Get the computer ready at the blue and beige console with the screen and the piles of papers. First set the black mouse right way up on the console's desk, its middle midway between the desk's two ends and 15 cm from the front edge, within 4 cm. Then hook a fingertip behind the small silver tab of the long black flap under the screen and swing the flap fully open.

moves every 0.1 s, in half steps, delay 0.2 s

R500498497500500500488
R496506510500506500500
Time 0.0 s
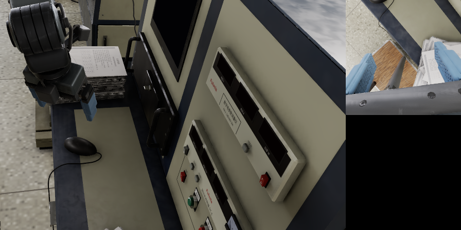C538 R466629410511592536596500471094e423571469

R490522532497514500500
R485540554496524499500
R482554573494534500500
R481564583493542499500
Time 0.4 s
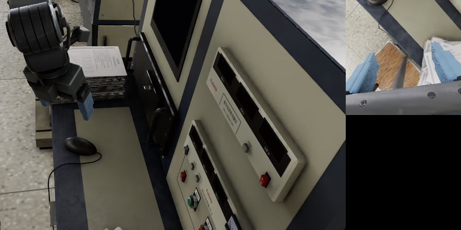C538 R465633415514593534593500464082e421573473

R483572587494548497500
R484576588497552494500
R485580587495554493500
R485582584497556492500
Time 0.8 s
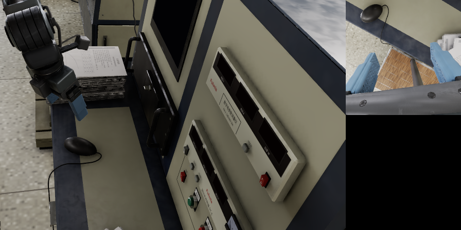C538 R461648433524594524576497436082e404586493

R488584581501556490500
R491586581504556487500
R492588580502556486500
R493590575504554484500
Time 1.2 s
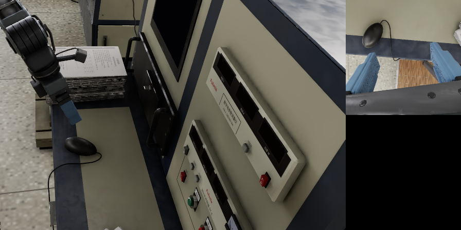C538 R458667451538592510543492410082e377605509

R496592572506552481500e398558502
R497590568506548481500
R499586564508542483500
R500576557508534486500
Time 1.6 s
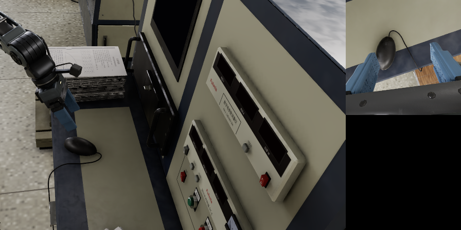C538 R457687468550587495503492400082e352621512

R501564547507528487500
R501552534504520490500e486512498
R501538525504514493500e499506499
R502522515504508496500e500502500
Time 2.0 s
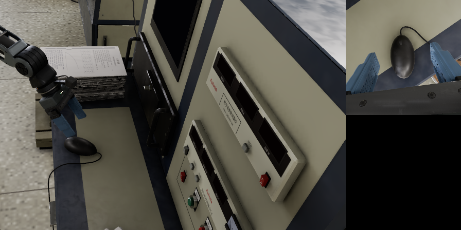C538 R457703479556581486478498402082e342628511

Re500502500
R499500499
R499496499500500500500
hold
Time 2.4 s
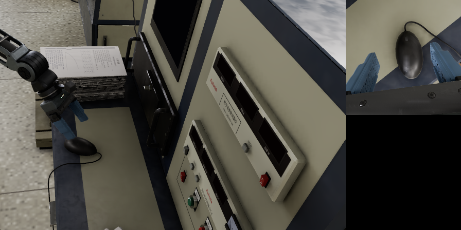C538 R457708482558580484473500404082e341629511

hold
R507512493
R515534487499502501500
R518548484
